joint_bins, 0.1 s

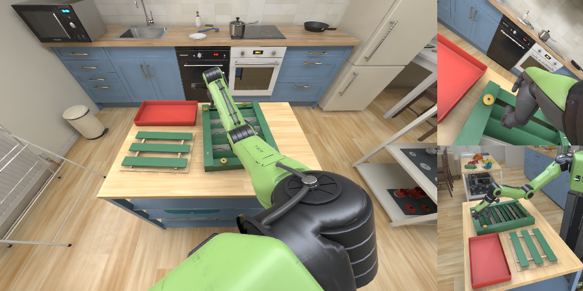R joints 50 22 63 -81 22, 687 -403 96, -1 -1 -100, 82 -58 -1, 23, tips 16 21 106, 16 73 108, 6 44 74, -10 40 66. Torso joints 686. Base. Head -35 52. Camera 112 -43 585, 51 -35 -79, -57 -82 0

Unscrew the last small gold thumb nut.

128 125 129 127 124 61 128 128 128 128 128 128 128 128 128 128 128 128 128 128 128 128 128 128
